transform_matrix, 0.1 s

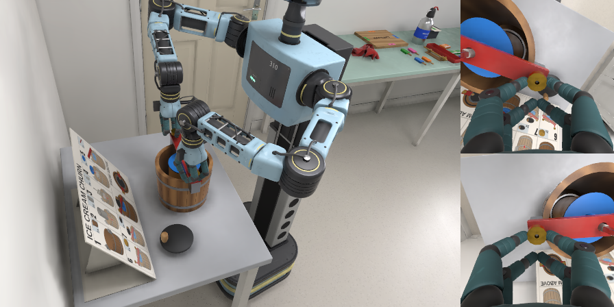R 400 -108 207, 0 0 -100, 24 97 0, 24, tips 18 -20 130, 19 20 131, -19 7 127, -19 -6 127. L 435 110 207, 0 0 -100, -21 98 0, 24, tips 19 20 131, 19 -20 131, -19 -6 127, -19 7 127. Base. Camera 797 737 952, -47 -59 -66, -84 53 12
right matrix: -0.972 0.236 -0.003 0.400 0.236 0.972 0.000 -0.108 0.003 -0.001 -1.000 0.207; gripper: 0.024; thumb: 0.018 -0.020 0.130; index: 0.019 0.020 0.131; middle: -0.019 0.007 0.127; ring: -0.019 -0.006 0.127
left matrix: -0.979 -0.206 -0.005 0.435 -0.206 0.979 0.000 0.110 0.005 0.001 -1.000 0.207; gripper: 0.024; thumb: 0.019 0.020 0.131; index: 0.019 -0.020 0.131; middle: -0.019 -0.006 0.127; ring: -0.019 0.007 0.127
base: 0.000 0.000 0.000

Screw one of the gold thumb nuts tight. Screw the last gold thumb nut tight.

right matrix: -0.661 0.750 -0.004 0.392 0.750 0.661 0.002 -0.118 0.004 -0.001 -1.000 0.208; gripper: 0.009; thumb: 0.018 -0.011 0.127; index: 0.019 0.003 0.125; middle: -0.019 0.003 0.125; ring: -0.019 -0.003 0.125
left matrix: -0.923 0.385 -0.005 0.433 0.385 0.923 0.003 0.098 0.006 0.001 -1.000 0.208; gripper: 0.009; thumb: 0.019 0.008 0.128; index: 0.019 -0.003 0.125; middle: -0.019 -0.004 0.126; ring: -0.019 0.004 0.126
